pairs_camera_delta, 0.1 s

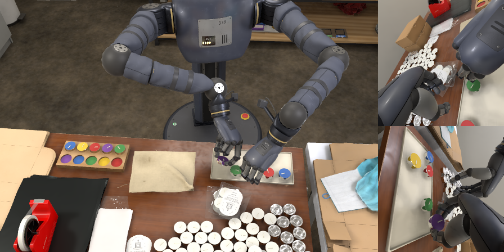R 111 103 1190, -29 87 39, 72 47 -51, 31, tips 15 24 124, 24 70 126, 6 69 125, -10 42 56, -22 42 51. L 197 136 1121, 5 65 76, 83 -45 32, 26, tips 15 -26 124, 21 -68 125, 4 -67 125, -13 -68 122, -28 -70 109. Base. Camera 1032, -5 -65 -76

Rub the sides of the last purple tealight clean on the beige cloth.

R: position x=-53 y=+6 z=-1 rotation rx=-5.2 ry=-4.9 rz=+2.6 grip=-15 thumb thumb_x=+1 thumb_y=+7 thumb_z=-2 index index_x=-1 index_y=-5 index_z=-1 middle middle_x=+0 middle_y=-3 middle_z=-1 ring ring_x=+0 ring_y=+1 ring_z=-1 little little_x=+1 little_y=-1 little_z=+0 | L: position x=-53 y=+3 z=+4 rotation rx=+0.0 ry=-0.3 rz=-0.4 grip=+1 thumb thumb_x=+0 thumb_y=+0 thumb_z=+0 index index_x=+0 index_y=+0 index_z=+0 middle middle_x=+0 middle_y=+0 middle_z=+0 ring ring_x=+0 ring_y=+0 ring_z=+0 little little_x=+0 little_y=+0 little_z=+0 | base forward=+0 left=+0 turn_left=+0.0
